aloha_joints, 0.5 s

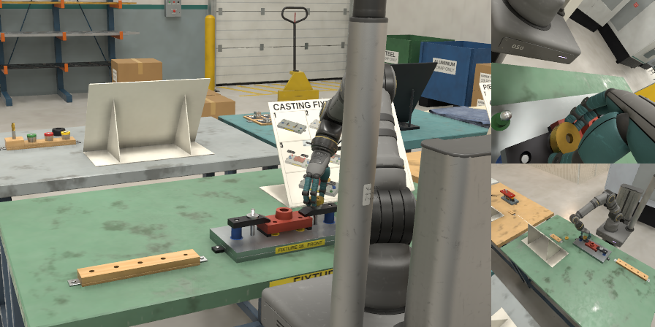R joints 23 30 1 88 21 92 -148, 412 -86 89, 1 0 -100, -52 86 0, 37, tips 13 14 104, 20 64 105, 5 64 105. Torso joints 524. Base. Camera -764 694 578, 86 -43 -28, -44 -90 2
[0.396, 0.522, 0.010, 1.542, 0.366, 1.611, -2.590, 0.46, 0.013, 0.014, 0.104, 0.020, 0.064, 0.105, 0.005, 0.064, 0.105, 0.524, 0.000, 0.000, 0.000]

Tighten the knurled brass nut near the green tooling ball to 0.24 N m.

[0.541, 0.645, 0.521, 1.447, -0.285, 1.790, -3.050, 0.46, 0.013, 0.014, 0.104, 0.020, 0.064, 0.105, 0.005, 0.064, 0.105, 0.524, 0.000, 0.000, 0.000]
